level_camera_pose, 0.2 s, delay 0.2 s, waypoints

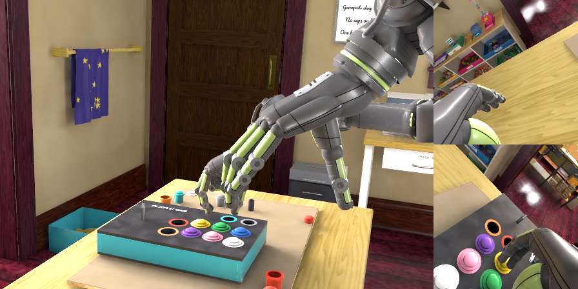R 28 352 952, 1 100 0, -99 1 12, 36, tips 15 21 124, 24 72 125, 6 72 125, -10 41 65, -22 40 58. L 85 168 501, 0 100 0, 100 0 -8, 96, tips 15 12 123, 21 -106 124, 4 -106 125, -13 -107 122, -28 -104 102. Base. Camera 461, 1 23 97, 100 -5 0
R507588488501600500401501512036t500500500i500500500m500500500r500500500l500500500 L521542375500600500600500492096t500500500i500500500m500500500r500500500l500500500 B500500500

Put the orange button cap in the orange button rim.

R498590511500600499402500518037i500501500m500501500r500500501l500499501
